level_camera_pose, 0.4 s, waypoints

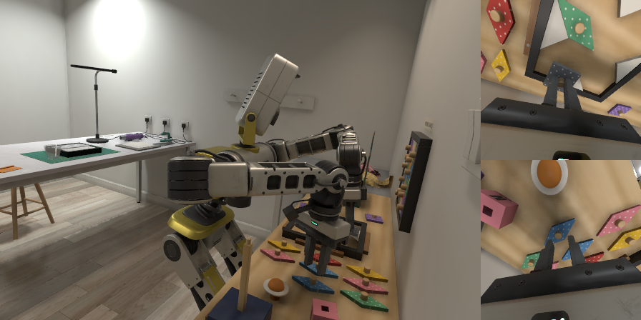R 203 360 567, 0 100 0, -55 0 83, 28. L 358 344 770, 17 98 -4, 26 -1 96, 13. Base. Camera 1214, 2 23 97, 100 -9 0
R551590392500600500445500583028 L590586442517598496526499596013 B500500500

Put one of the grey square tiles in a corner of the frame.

R550593390500600500445500584028 L587589436517598495525500597000
